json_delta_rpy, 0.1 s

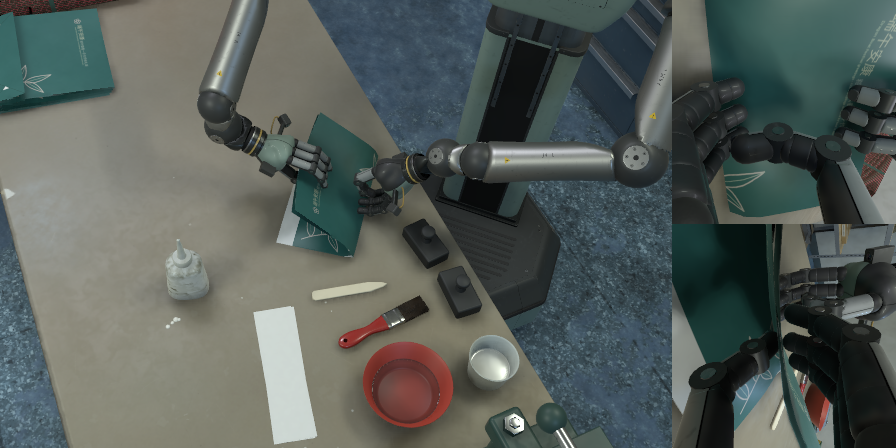R 395 -332 74, -14 87 -47, -8 46 88, 0, tips 0 -11 145, 23 10 147, 0 7 143, -23 10 147. L 386 -259 48, 15 -72 -67, 13 -66 74, 0, tips 0 -23 107, 23 -39 146, 0 -38 146, -23 -37 146. Camera 1350 3 1425, -53 -16 -83, -36 93 5

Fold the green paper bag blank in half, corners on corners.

{"right": {"position": {"x": 0.4, "y": 2.4, "z": 0.3}, "rotation": {"roll": 0.0, "pitch": 0.0, "yaw": -0.3}}, "left": {"position": {"x": 1.2, "y": 0.0, "z": 1.4}, "rotation": {"roll": 0.0, "pitch": -0.1, "yaw": -0.7}, "grip": 0.03, "thumb": {"thumb_x": 0.0, "thumb_y": -0.1, "thumb_z": 1.2}}}
